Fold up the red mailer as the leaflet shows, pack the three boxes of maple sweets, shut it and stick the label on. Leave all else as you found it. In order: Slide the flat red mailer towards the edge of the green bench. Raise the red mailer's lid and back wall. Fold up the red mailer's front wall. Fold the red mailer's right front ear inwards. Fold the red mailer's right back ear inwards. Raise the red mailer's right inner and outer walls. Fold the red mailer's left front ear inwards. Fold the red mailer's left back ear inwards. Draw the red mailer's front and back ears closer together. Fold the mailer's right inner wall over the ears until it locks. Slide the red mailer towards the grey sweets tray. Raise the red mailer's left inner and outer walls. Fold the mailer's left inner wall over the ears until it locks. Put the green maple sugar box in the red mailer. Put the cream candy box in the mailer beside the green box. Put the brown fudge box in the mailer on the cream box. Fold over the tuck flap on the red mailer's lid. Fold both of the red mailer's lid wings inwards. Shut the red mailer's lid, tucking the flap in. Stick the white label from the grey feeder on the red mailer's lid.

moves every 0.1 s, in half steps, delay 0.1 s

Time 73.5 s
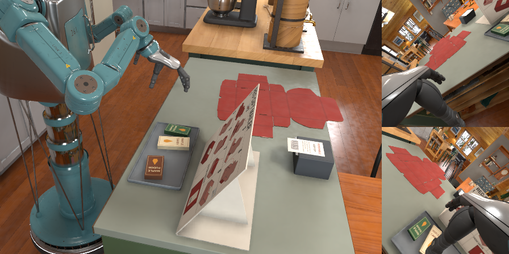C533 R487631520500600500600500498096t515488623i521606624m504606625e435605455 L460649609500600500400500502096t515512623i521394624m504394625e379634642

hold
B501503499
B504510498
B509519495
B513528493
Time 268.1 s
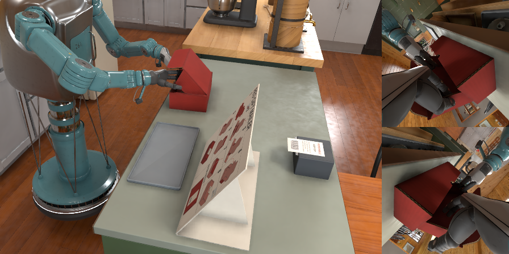C533 R498652571597507476524500597076t515496624i521588626m504587625e417615501 L504652616600507496504500600000t516471624i521458623m504457623e409663692

Rt500503500
Rt500504500
R485502500t500505500
R455502503e489500491
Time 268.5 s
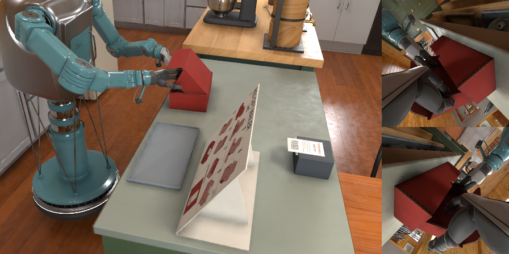C533 R497652571597507476524500597076t515500624i521591625m504592625e417615500 L504652616600507496504500600000t516471624i521458623m504457623e409663692

R432502506e484502487
R421502506e480508485
R417504506e479516487
R416502508e479520489
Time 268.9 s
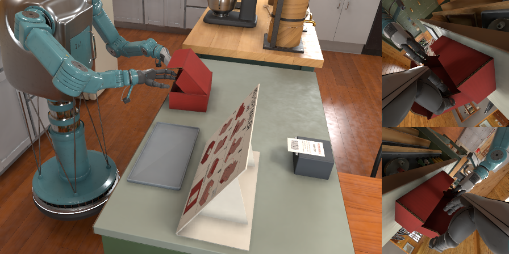C533 R483652572597507476524500597074t515502624i521591625m504592625e414615498 L504652616600507496504500600000t516471624i521458623m504457623e409663692

R429486513512506503500e488522497
R451460518533516510500e502520510
R475440524548524514500e518518525
R487430525555526515500e526516535
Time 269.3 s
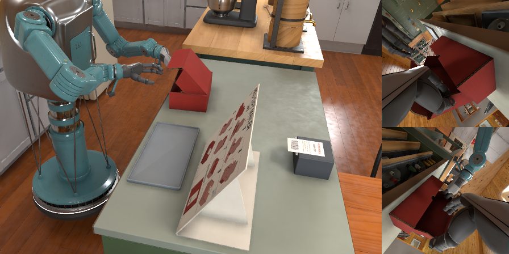C533 R470647576594516470532486594074t515502624i521591625m504592625e411619497 L504652616600507496504500600000t516470624i521458623m504457623e409664692

R494428524556528515500e532516542
R499428523558528516500e538516549
R505432524556528517500e541514557
R514442523554528521500e541510563
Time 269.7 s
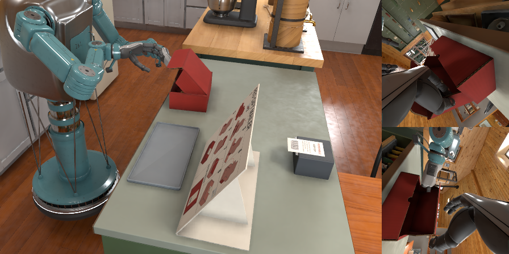C533 R469632581582544464555453569074t515502624i521591625m504592625e420623509 L504652616600507496504500600000t516470624i521458623m504457623e409663692

R527454524553530525500e539508567
R542466524550530526500
R551474524548530529500
R555478524548530531500
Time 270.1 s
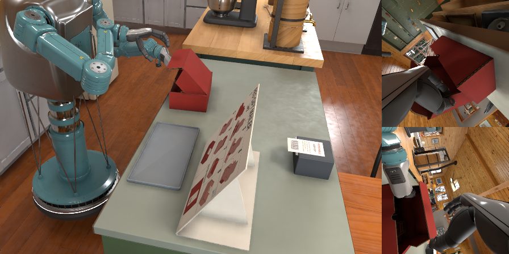C533 R474625586566568468574446539074t515502624i521591625m504592625e426625519 L504652616600507496504500600000t516470624i521458623m504457623e409663692

R555480524548530531500
R556482522546530530500e524494562
R559488521544528534500e525470548
R566500519540526539500e526448531
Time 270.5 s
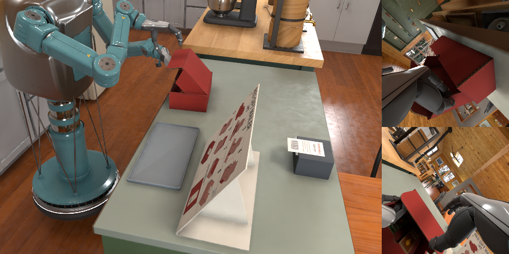C533 R485622591541590483591459503074t515502624i521591625m504592625e432625533 L504652616600507496504500600000t516470624i521458623m504457623e409663692

R569518512531520546500e524438519 Lt502484495
R572542505519510552500e522436516
R559552499510502543500e514448508
R534550497503500523500e504478500
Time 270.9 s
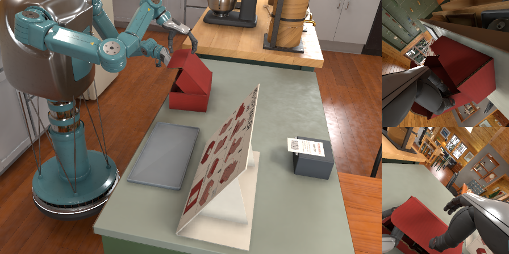C533 R498628594506600499599494486074t515502624i521591625m504592625e437613539 L504652616600507496504500600000t516470623i521458623m504457623e409663692

R512538497501500507500e500502496
R503522497
hold
hold
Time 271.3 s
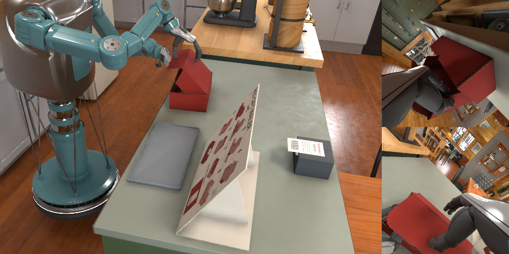C533 R501634594500600500599500486075t515502624i521591625m504592625e438611539 L504652616600507496504500600000t516470623i521458623m504457623e409664692

hold
Rt499501501
hold
R501502498
hold
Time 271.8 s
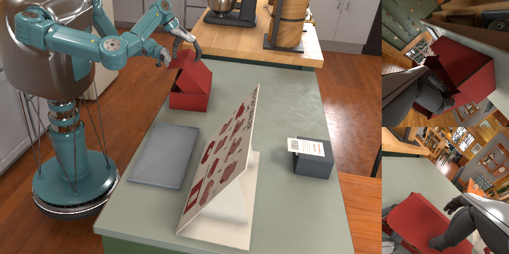C533 R501634594500600500599500486074t515502625i521591625m504592625e438611539 L504652616600507496504500600000t516470623i521458623m504457623e409664692

hold
hold
Lt501492498i499506497
Lt500501500i500501500m500501500
Rt499500499 Li500499500m500499500
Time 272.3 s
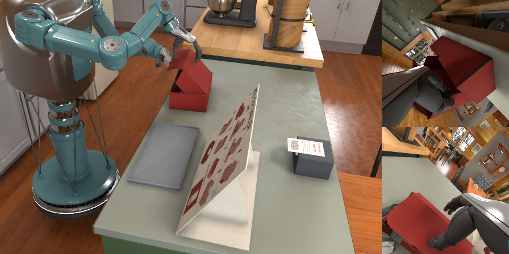C533 R501635594500600500599500486074t515502625i521591625m504592625e438611539 L504652616600507496504500600000t516471624i521458623m504457623e409664692

Lt500501500i500498500m500498500
Lt500501500i500497500m500497500
Lt500501499i500496500m500496500
Lt500507500i501484502m499486501
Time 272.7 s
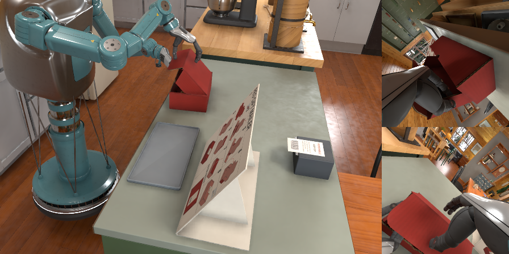C533 R501635594500600500599500486074t515502624i521591625m504592625e438611539 L504652616600507496504500600004t515475624i521456623m504455623e409664692

Lt500512500i501478502m499477502
Lt500518500i500475502m500476502
Lt500512500i500481501m501483501
Lt500503500i500488501m501489500
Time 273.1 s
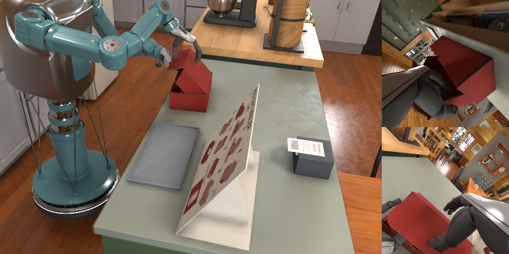C533 R501635594500600500599500486074t515502624i521591625m504592625e438611539 L504652616600507496504500600043t515489624i521431625m503431625e409664692

Rt500500501 Lt500496500m500494500
Lt500494500
Lt500495500
L486502503t500496500m500499500
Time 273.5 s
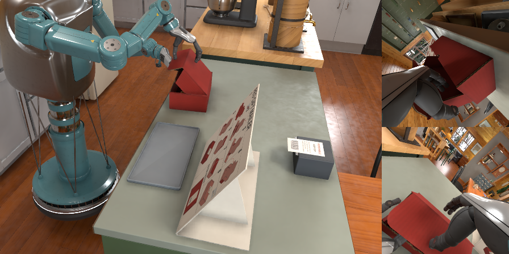C533 R501635594500600500599500486074t515502625i521591625m504592625e438611539 L504652616600507496504500600048t515487624i521423626m504423625e409664692

L458502506
L437502510
R500500500 L427504513
L424504515e422512510
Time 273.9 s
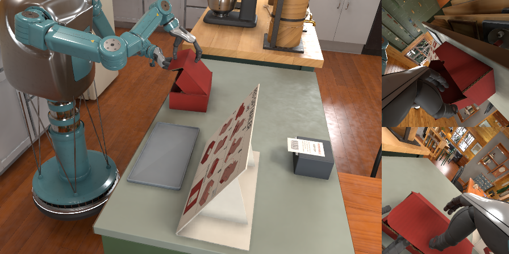C533 R501635594500600500599500486074t515502625i521591625m504592625e438611539 L492653618600507496504500600046t515484624i521423626m504423625e399666695

Rt501501499 L424504515e420510509
Rt501501499 L433500530e429498529
L449496559e442480560
L464490578e456466579
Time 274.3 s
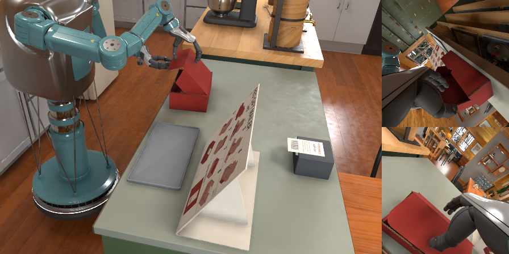C533 R501635593500600500599500486074t515502624i521591625m504592625e438611539 L479653623600507496504500600046t515484624i521423626m504423625e387667698

L479490580e466458579
L490492559e478466558
L496494529e489482526
Le496496505
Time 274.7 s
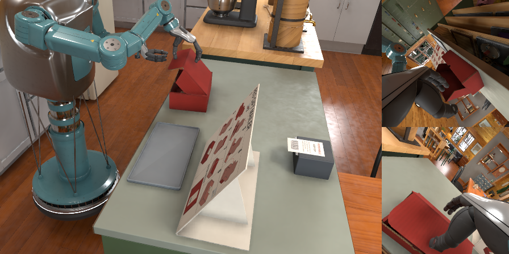C533 R501635594500600500599500486074t515502624i521591625m504592625e438611539 L475651637600507496504500600046t515484624i521423626m504423625e380659713

hold
Rt500500501
L503500499497498503500t500503500i500497500m500497500
L508498497485490515500t500508500i500491500m500491500
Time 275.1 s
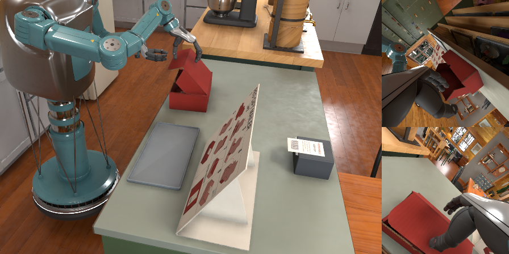C533 R501635593500600500599500486074t515502624i521591625m504592625e438611539 L475651638600507496504500600046t515484624i521423626m504423625e379658714

L518494494472482529500t500514500i500486500m500486500
L522490494466478540500t500515500i500485500m500486500
Rt500499500 L524490495462478543500
L526492496462478543500
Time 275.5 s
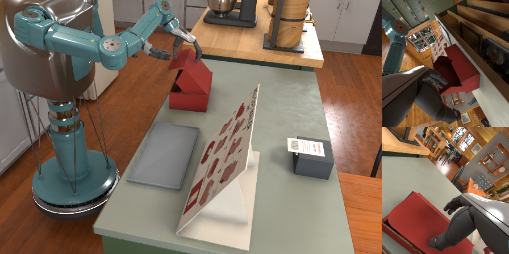C533 R501635593500600500599500486074t515502625i521591625m504592625e438611539 L479650637595530505489519598076t515498624i521408626m504408625e380664704

L526492496462476543500
L526490496462476543500
L526490496462478543500e561506450
L527492498462478543500e573494481
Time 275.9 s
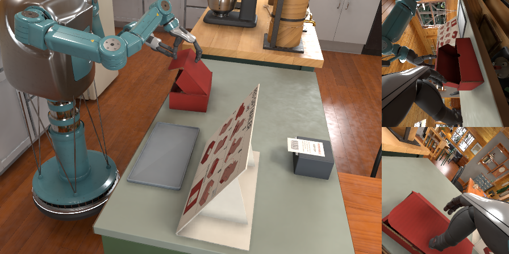C533 R501635593500600500599500486074t515502625i521591625m504592625e438611539 L483649636580560507464538585081t515502624i521405626m504406625e387670687

L528494501462476543500e575488493
Rt499500499 L529492499462476543500e570484489
L529492499462476543500e569480492
L529494499461476544500e564478497
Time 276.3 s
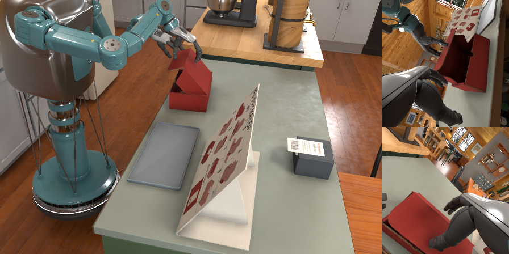C533 R501635593500600500599500486075t515502624i521591625m504592625e438611539 L488649636556583499438543566081t515502624i521405626m504406625e403668683

L528496501462476543500e559476499
L528496501460476542500e553474503
L528496501460476542500e547476496
Rt500501500 L529496504462478543500e544476499
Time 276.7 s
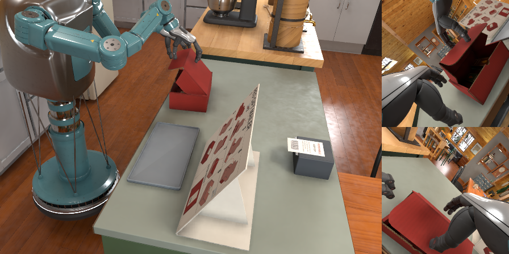C533 R501635594500600500599500486075t515502624i521591625m504592625e438611539 L493648635529594482416535542081t515502624i521405626m504406625e415663683

L529496504462478543500e538478492
Rt501501501 L527498503462476543500e535480495
L529502497463476541500e530480495
L540510487467478536500e530480491
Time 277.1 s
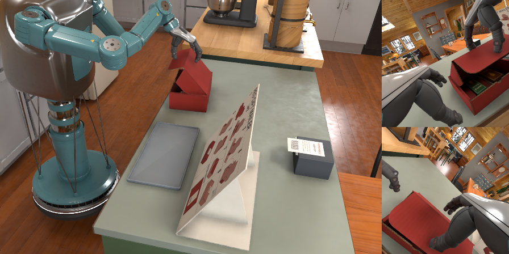C533 R501635593500600500599500486074t515502624i521591625m504592625e438611539 L498648634504591459403513519081t515502624i521405626m504406625e424658681

L549518473471482531500e531478489
L551526461483490519500e528480490
L545528461e522480499
L528518475e512488503
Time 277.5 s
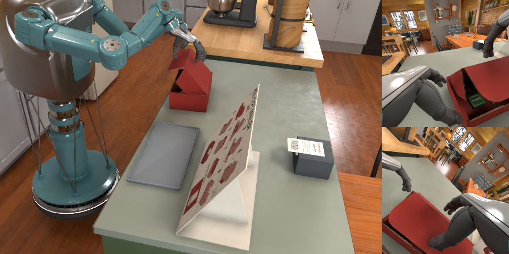C533 R501635593500600500599500486074t515502625i521591625m504592625e438611539 L508652628492582444400496508081t515502624i521405626m504406625e431653679

L510506491e503496503
hold
Rt500499500
hold
L500508496
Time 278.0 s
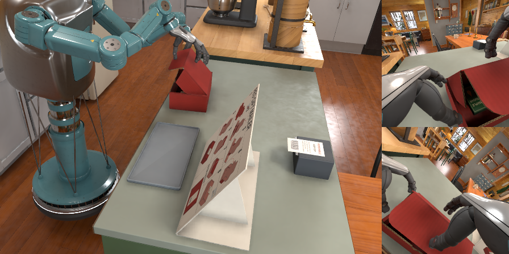C533 R501635593500600500599500486074t515502625i521591625m504592625e438611539 L510653625493583444400497508081t515502624i521405626m504406625e432651680

L497518488
Rt500500499 L496524485
L496524490
L498522495
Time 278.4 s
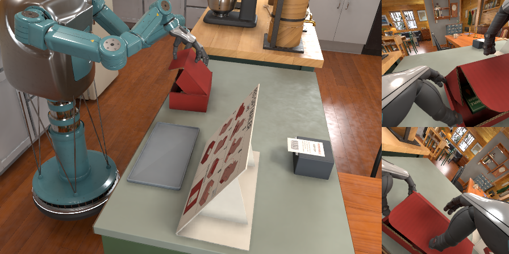C533 R501635593500600500599500486075t515502625i521591625m504592625e438611539 L509656624493583444400497508081t515502624i521405626m504406625e431653679

L499520497
L501518498500498500500
L499516497t499499501
L497516497500500500500t497498501
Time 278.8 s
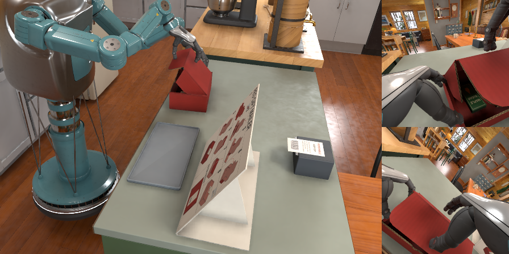C533 R501634594500600500599500486074t515502624i521591625m504592625e438611539 L510658623494582444400497508083t517503624i522405626m504406625e430653678

Rt500500501 Li499500500
Rt500501501 Lt496497500
R503504499t500506501i500497500m500497500
R501514498t500511500i500491500m500491500 Lt495497500
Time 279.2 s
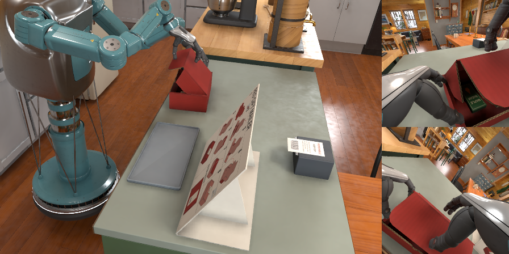C533 R501635594500600500599500486075t515502624i521591625m504592625e438611539 L510658623493582443400497508083t517503625i521405626m504406625e430653679

R501524498500498500500t500511500i500488500m500488500
R503528497t500511500i500489500m500489500
R505526498499500497500t500499500i499500500m500499500 Lt494497500i500501499
R505524498498500490500t500505500i500499500m500501500 Lt494496500
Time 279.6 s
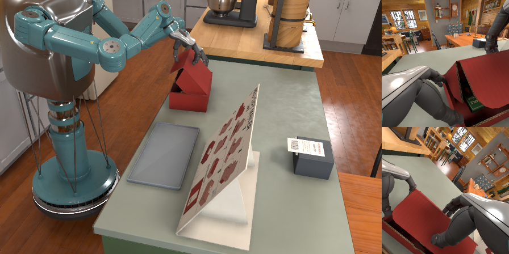C533 R501638593500600500599500487056t515510625i521580625m504581625e437613539 L509658623493582443400497508082t517502624i521404626m504406625e430653678

R503520499497500481500
R503514499498500475500t500508500i500495500m500498500
R503512499498500473500m500497500 Lt493496500i500500501
R503512499498500475500t500506500i500496500m500496500
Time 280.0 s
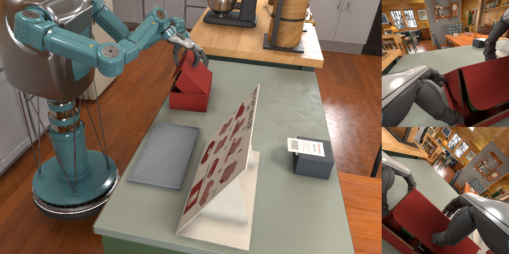C533 R501641593512599498598488487054t515512625i521579625m504581625e436617536 L509658623493582443400496508082t517502624i521405625m504406625e430653678

R503512499497500477500m500498500
R504510500497500481500
R505510498499500487500
hold
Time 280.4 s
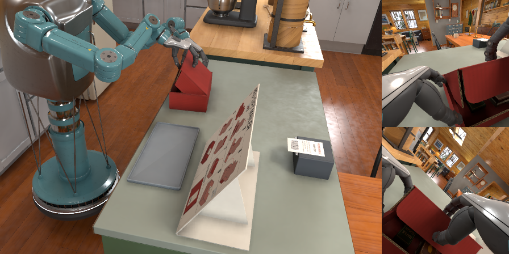C533 R502642593528596496595472487047t515515625i521576625m504578625e434620534 L509658623493582443400497508081t515502624i521405626m504406625e430653678

Lt495496501
hold
hold
hold
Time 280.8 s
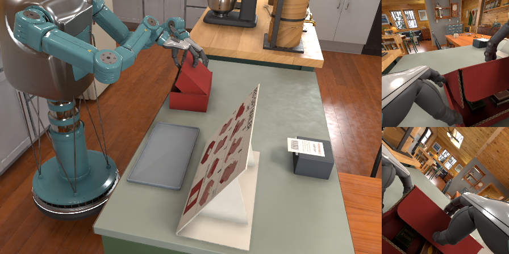C533 R502643593530595496594469487047t515515625i521576625m504578625e433621533 L509658623493582443400497508081t515502625i521405626m504406625e430653678

Lt497499500
Lt499495500i500503500m500502500
R498512499499500493500 Lt500490501i500507501m500503500
R491524501496500479500 Lt500487501i500509501m500504500
R485534500495500472500t501506499i500496499m500496499 Lt500489501i500507501m500502500
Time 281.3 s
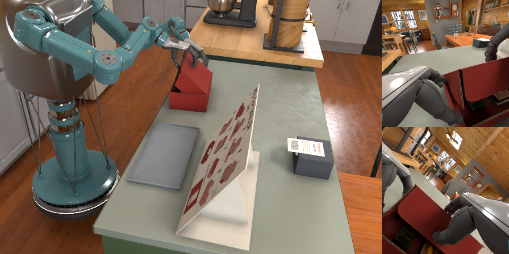C533 R501644593534594496593466488047t515515625i521576625m504578625e433622533 L509658623493582443400497508079t516501625i521407626m504408625e430653679

R485538500496500468500e482530486 Lt499492500i500504500m501500500
R485538500496500468500m500497500 Lt499494500i500501500m500498500
R487540501496500468500t500505500i500496500 Lt499496500i499500500
R489534500498500475500 Li500499500m500498500
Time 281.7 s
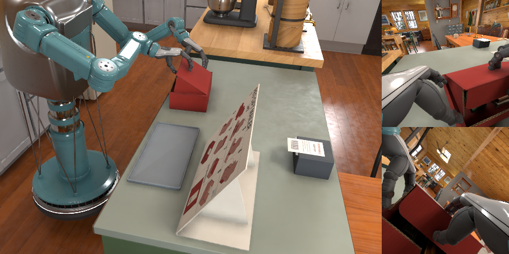C533 R498650594555583493583445489044t515517624i521576625m504576625e429628530 L509658624493582443400497508078t516501624i521409626m504408625e430654679

Lt499497501
Rt500503500i500497500m500499500 Li500498500
Rt500502500i500498500 Lt499498500m500499500
Rt500501500
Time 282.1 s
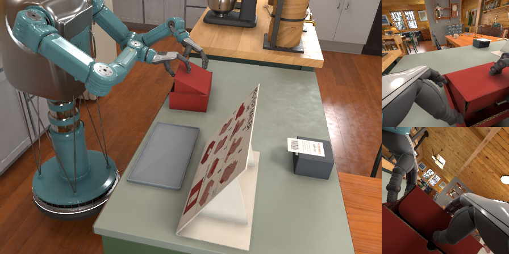C533 R497652594561578492578438490044t515516625i521576625m504576625e427632529 L509658624493582443400497508079t516501625i521409626m504407625e430654679

Ri500499500m500499500
Rt500500499m501500500
R503504499501502503500t500501500i500499500m500501500
R497504503501502513500t500501500i500499500m499500500 Lt499499500i500497499
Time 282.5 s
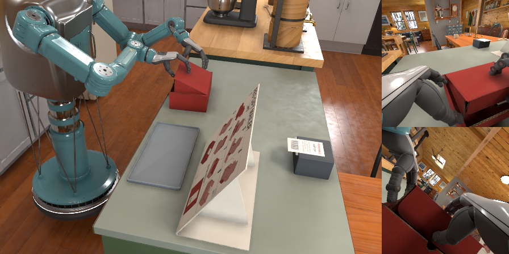C533 R497653594561579492578438490046t515515624i521576625m505576625e427632529 L509658624494582443400498508080t516502624i521408626m504406625e430654679

R491504505502500525500t500501500i500501500m499500500
R491498505503500528500t500501500m500501500 Lm500499500
R492496503503500528500t501500500i500501500
R490494502503500529500t500499500m501501500e513480505 L498514495
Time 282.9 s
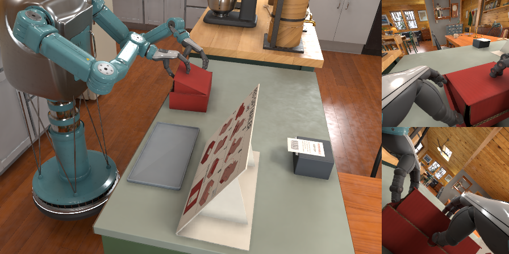C533 R495652595548588493587452488051t515513624i521580626m504580626e428631531 L509659623493582443400497508081t516502624i521407625m504406625e430654679

R490494502503500528500t500494500i500505500m500504500
R491494501504500521500t500490500i500511499m500510499
R491498501503500514500t500491500i500512499m500511499
R487510501502500512500i500510499
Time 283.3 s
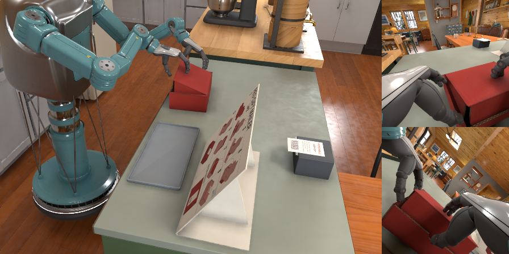C533 R492651595532595496594468487066t515507625i521588625m504588625e430628532 L509659623493582443400497508081t516502624i521407625m504405625e430654679

R482520501502500512500i500502500m500502500
R482532501i500498501m500498501
R488540502500500504500i500495501m500494501
R494544499
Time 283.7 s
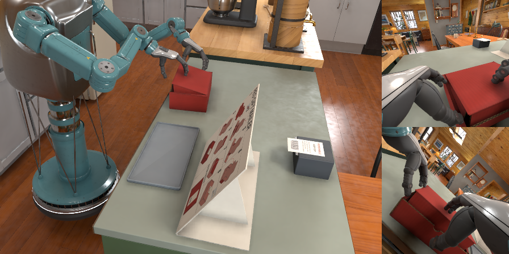C533 R488657596526596496596473487076t515503624i521593625m504595625e429630532 L509659623493582443400497508081t516502624i521407625m504405625e430654679

R496538498i500496500m500494500
R496526498m500494500
Ri499500500m500494500
Ri500501500
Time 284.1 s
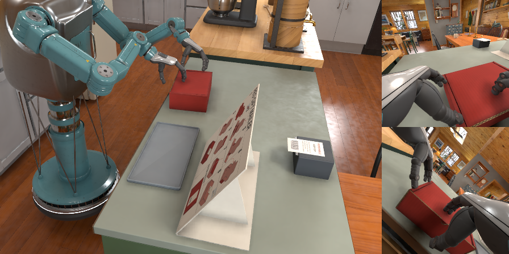C533 R488661596526596496596474487073t515503624i521590625m504593625e428633532 L509659623493582443400497508081t516502624i521407625m504405625e430654679

Rm500494500
Rm500495500 Li500501500m500504500
R500488500t500506500i500494500m500493500 L499500497t499487501i499508501m500507500
R498462499t500511500i500489500m500488500e513478499 L498476504t500471500i499518500m500512499
R490440493499496502500t500511500i500488500m500488500e514468488 L491458520503502497500t502457495i499529498m500515498
R477436482498492504500t500504500i500498500m500498500e507470475 L478452541508506492500t503460490i500528495m500517497
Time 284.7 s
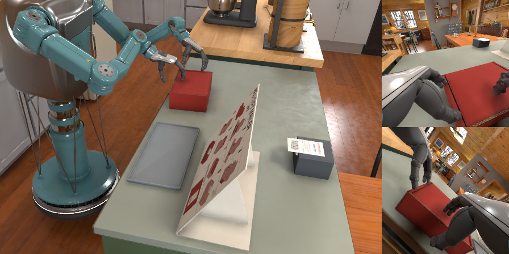C533 R487658596526597497596474487063t515507624i521585626m504586625e429631532 L509657624493582444400497508063t516491625i521414626m504412625e431653679

R459448463499484506500t501517498i500490499m500494499e490476446 L462458560509510489500t503467487i500526493m500521497
R439464439498472510500t500502500i500498500m500497500 L450468572513512486500t498513504i501496502m500500502
R426474423496464514500t500502500i500497500m500498500 L443474578515514485500i500489504m500499503
R422478419496462516500t500496500i500502500m500499500 L440476579517516486500t498516506i500493503m500498502
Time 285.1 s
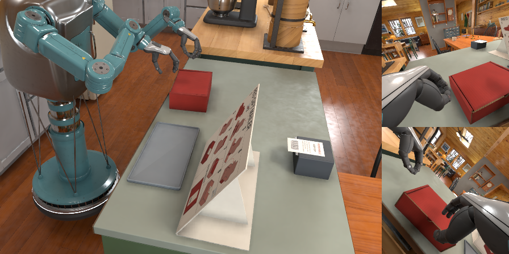C533 R479647588522598498598478499041t515521624i521575625m504578625e427626520 L502648635496586450401504514002t518454617i521441622m504432623e428653688

R440484437497472512500t500498500 L454482563513514490500t499509502i500496501
R469494470499486506500 L478492532m500503500
Li500498500
L502502501
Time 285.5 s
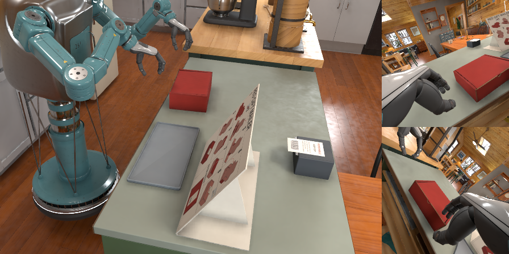C533 R466644576515599500597485519045t515517624i521577625m504577625e416622504 L493645648500590457403510523028t515474624i521431625m504430625e423653699

hold
R496498498 L497498501
R474492474498488504500 L483492525504504495500
R444484443498474510500 L460482557511510489500
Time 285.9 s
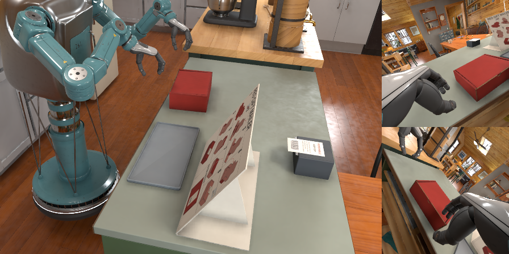C533 R466644576514599500597486519045t515516624i521577625m504577625e416622504 L493645648499590457403510523030t515475625i521431625m504431625e423653699

R424478424496466514500 L444474574515514485500
R421476421496462516500 L440474579515516485500
R430480429496466514500 L441476582515516485500
R441484440499472513500 L441476582517516486500e446490551
